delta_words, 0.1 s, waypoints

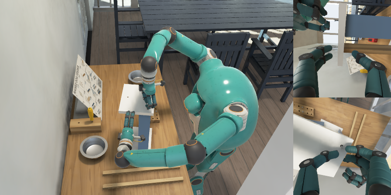R 37 871 877, 2 100 -7, 38 -7 -92, 14, tips 0 -16 130, 12 15 131, -12 15 130. L -44 915 824, 10 0 100, 0 100 0, 49, tips 0 33 145, 12 -33 147, -12 -32 147. Base. Camera 1283, 2 68 73, 100 -4 0

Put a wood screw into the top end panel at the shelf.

R right 5 up 17 away 27 tipaway 1 close 2t500501500i500499500m500499501 L right 0 tipleft 1 close 1t500500500i500500500m500500500 B500500500
